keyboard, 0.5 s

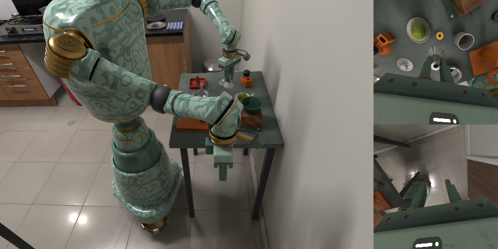R 60 554 414, 1 100 -2, -10 -2 -99, 46. L 163 635 1031, 0 100 1, -75 1 -66, 21. Base. Camera 1546, -5 67 74, 100 8 0

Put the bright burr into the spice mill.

L> d45 r59 s92 q37 x20
